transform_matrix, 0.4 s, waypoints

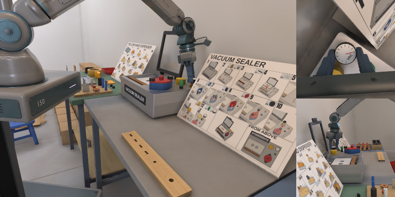R 658 283 148, 23 -7 -97, -25 -97 1, 40. Camera 560 -583 337, -10 94 -32, 99 12 3
matrix: 0.940 -0.254 0.228 0.658 -0.245 -0.967 -0.068 0.283 0.237 0.009 -0.971 0.148; gripper: 0.040

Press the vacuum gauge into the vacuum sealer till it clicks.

matrix: 0.940 -0.254 0.228 0.658 -0.245 -0.967 -0.068 0.283 0.238 0.008 -0.971 0.138; gripper: 0.030
